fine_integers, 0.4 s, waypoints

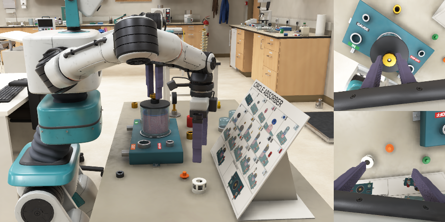R 434 -241 97, -1 0 -100, 35 94 0, 120. L 331 58 195, 0 0 -100, 57 -82 0, 35. Base. Camera 214 -1178 506, 12 95 -29, 99 -13 -1
43417,-24138,9728,-5516,-30873,27,12040,33114,5751,19502,29948,9444,-20,3487,0,0,0

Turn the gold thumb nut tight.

43430,-24145,9803,-5517,-30874,28,12040,33115,5750,19502,30960,-5294,-28,2488,-12,-2,1
